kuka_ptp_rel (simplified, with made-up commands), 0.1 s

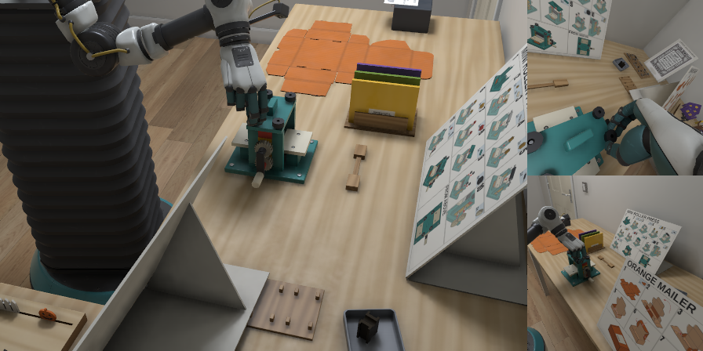R joints 22 10 91 -24 -99 62, 481 -390 135, -1 1 -100, 32 -95 -1, 15, tips 15 32 124, 24 63 125, 6 60 125, -10 42 56, -22 42 51. Torso joints 428. Base. Camera 523 -1340 720, -2 79 -61, 100 1 -1

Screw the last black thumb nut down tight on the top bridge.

PTP_REL {A1 3.51, A2 -0.71, A3 -5.57, A4 -1.69, A5 -4.54, A6 9.32}
GRIP(0.2)
SET_thumb({thumb_x -1.1, thumb_y -3.6, thumb_z 1.3})
SET_middle({middle_x -0.2, middle_y 1.8, middle_z 1.2})
